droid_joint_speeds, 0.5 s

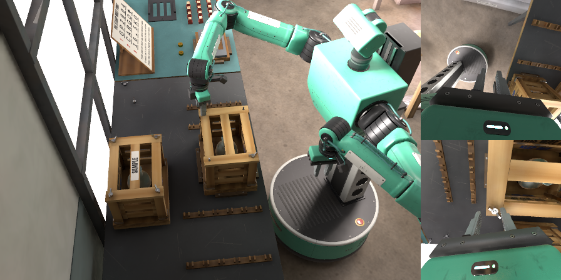R joints 108 37 -97 94 -76 93 -122, 610 -176 214, -1 -1 -100, 3 100 -1, 44. L joints 131 71 -100 135 120 -101 -39, 353 299 271, 1 0 -100, 96 -26 1, 24. Torso joints 543. Base. Camera 980 956 1472, -21 -60 -77, -93 36 -2

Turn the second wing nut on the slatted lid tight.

[0.03, 0.11, -0.04, -0.01, 0.00, 0.00, -0.12, 0.60, 0.00, 0.00, 0.00, 0.00, 0.01, 0.00, 0.00, 0.78, -0.002, 0.000, 0.000, 0.000]
